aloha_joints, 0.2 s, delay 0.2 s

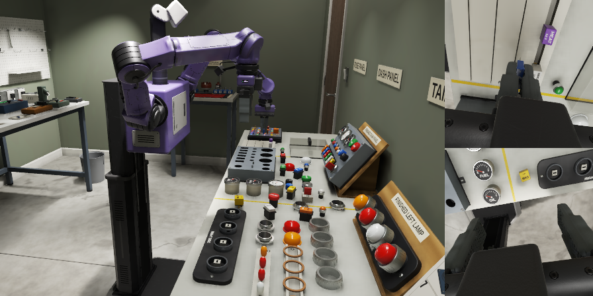R joints 168 51 32 103 -9 -117 70, 430 -311 304, 0 0 -100, 0 -100 0, 94. L joints 155 1 -16 111 22 -52 82, 458 348 100, 0 0 -100, 100 0 0, 8. Torso joints 710. Base. Camera 535 -1384 520, -16 94 -29, 99 17 1
[2.707, 0.022, -0.285, 1.944, 0.386, -0.905, 1.437, 0.08, 2.940, 0.883, 0.566, 1.799, -0.162, -2.042, 1.218, 1.00, 0.710, 0.000, 0.000, 0.000]

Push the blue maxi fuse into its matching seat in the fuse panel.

[2.632, 0.254, -0.466, 1.704, 0.302, -1.022, 1.301, 0.00, 2.940, 0.881, 0.567, 1.798, -0.161, -2.042, 1.218, 1.00, 0.710, 0.000, 0.000, 0.000]
